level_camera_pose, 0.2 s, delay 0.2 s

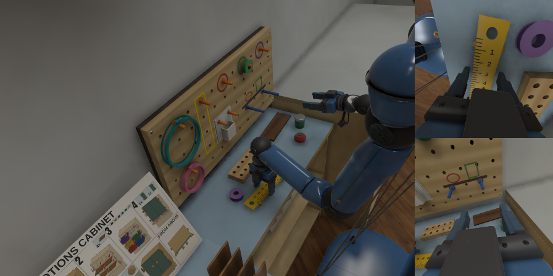R 304 788 1106, -70 24 67, 69 0 73, 69. L 62 990 836, 0 100 0, -71 0 70, 62. Base. Camera 1016, -11 64 76, 99 17 0
R576697527430524567569500573069 L516747459500600500429500570062 B500500500

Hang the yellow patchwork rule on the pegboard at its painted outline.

L516750459500600500429500570045
